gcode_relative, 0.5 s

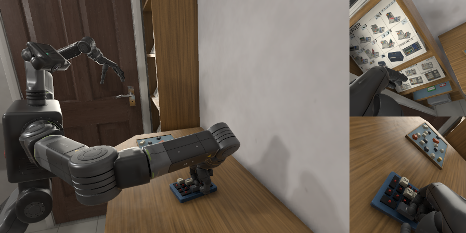R 458 -477 28, -1 -6 -100, 13 99 -6, 7, tips 18 30 107, 18 61 105, 7 44 74, -10 40 65, -21 39 59. L 405 274 310, 0 0 -100, -100 0 0, 96, tips 15 12 123, 21 -106 124, 4 -106 125, -13 -107 122, -28 -104 102. Base. Camera 118 -959 451, 46 84 -29, 87 -49 -5

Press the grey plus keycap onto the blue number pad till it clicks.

T1 G91 G1 X0.3 Y1.2 Z12.9 A0.0 B0.0 C0.0 S10.2
T1 M100 (index) -1.5 4.1 2.5
T2 G91 G1 X0.6 Y-1.1 Z0.0
